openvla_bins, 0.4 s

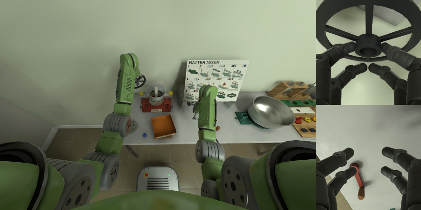R 287 76 786, 4 58 82, 21 -80 56, 43, tips 18 -30 146, 18 29 147, -18 29 147, -18 -29 147. L -174 -199 771, -12 5 99, -91 39 -13, 35, tips 18 25 147, 18 -26 147, -18 -9 142, -18 8 142. Base. Head 0 55. Camera 804, 0 -58 -82

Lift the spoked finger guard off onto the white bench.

75 73 124 130 145 155 87 128 128 128 128 128 128 128 128 128 128 128 128 88 156 185 128 130 139 41 128 127 127 128 131 127 128 130 127 128 126 127 128 128 128 128 128
